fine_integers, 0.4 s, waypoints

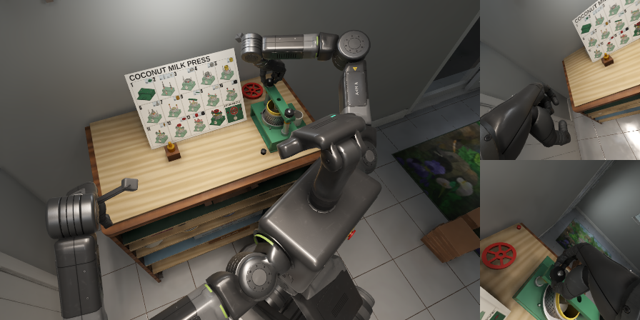R 459 -370 209, 0 0 -100, -25 -97 0, 25, tips 14 27 124, 24 66 125, 7 67 125, -10 43 56, -22 41 51. L 374 369 320, -1 0 -100, -98 18 1, 21, tips 17 -22 107, 17 -72 108, 6 -43 74, -10 -40 66, -22 -39 60. Base. Camera -56 355 977, 37 -41 -83, -73 -69 1
45912,-37048,20907,31140,-3913,56,2475,1409,2654,12396,2399,6559,12535,652,6700,12546,-999,4337,5583,-2169,4138,5127,37386,36860,32029,20048,-24132,-71,2060,1661,-2193,10681,1670,-7174,10778,624,-4332,7398,-1003,-3979,6586,-2156,-3858,5977,0,0,0

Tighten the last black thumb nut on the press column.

45818,-37031,20920,31303,-2104,42,2548,1410,2558,12395,2401,6674,12543,652,6808,12546,-1012,4367,5557,-2097,4053,5210,37378,36916,32007,20045,-24130,-63,2144,1656,-2198,10682,1695,-7197,10791,626,-4333,7409,-1009,-3977,6575,-2130,-3857,5988,-22,-59,-2
